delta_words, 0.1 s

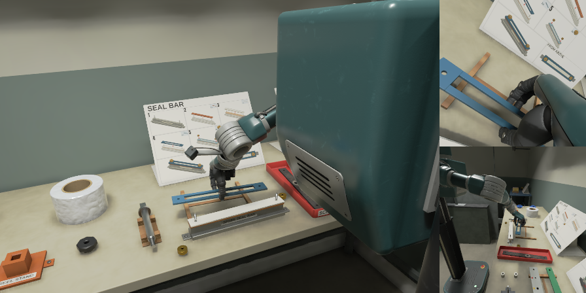R -23 455 775, -1 100 -1, -25 1 97, 35, tips 15 22 124, 24 72 125, 6 72 125, -10 41 57, -21 41 52. Camera 526, -2 37 93, 100 5 0

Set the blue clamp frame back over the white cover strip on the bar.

R right 13 up 38 near 15 ccw 2 tipright 1 close 15t502523493i499488497m500488496r500500500l500500500
